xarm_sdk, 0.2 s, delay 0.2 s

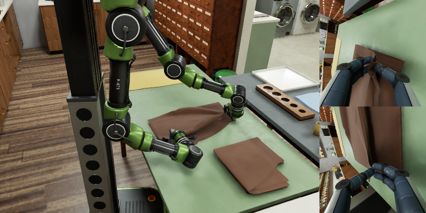R 254 -6 849, -22 77 -59, 19 -56 -81, 0, tips 0 -5 141, 12 8 144, -12 8 144. L 606 233 843, -6 78 -62, 34 -57 -75, 0, tips 0 5 141, 12 -8 145, -12 -8 145. Base. Camera 136 -1063 1687, 5 85 -52, 100 -6 0
right.set_servo_cartesian([254.3, -6.3, 848.6, -126.4, -1.1, 16.8])
right.set_gripper_position(0)
right.move_thumb(0.0, -4.9, 140.9)
right.move_index(11.5, 7.9, 144.2)
right.move_middle(-11.5, 8.4, 144.2)
left.set_servo_cartesian([606.0, 233.4, 842.6, -129.7, -13.7, 15.3])
left.set_gripper_position(0)
left.move_thumb(0.0, 4.7, 141.4)
left.move_index(11.5, -8.3, 145.4)
left.move_middle(-11.5, -8.0, 145.2)
base.move(0.0, 0.0, 0.0)

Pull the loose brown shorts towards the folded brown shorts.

right.set_servo_cartesian([255.1, -9.4, 839.4, -124.8, -0.7, 16.1])
right.move_thumb(0.0, 7.0, 134.8)
right.move_index(11.5, -2.0, 139.9)
right.move_middle(-11.5, -2.7, 139.2)
left.set_servo_cartesian([607.5, 229.5, 839.7, -127.3, -14.4, 14.2])
left.move_thumb(0.0, -7.8, 135.2)
left.move_index(11.5, 5.2, 139.1)
left.move_middle(-11.5, 4.9, 139.3)
base.move(0.0, 0.2, 0.0)
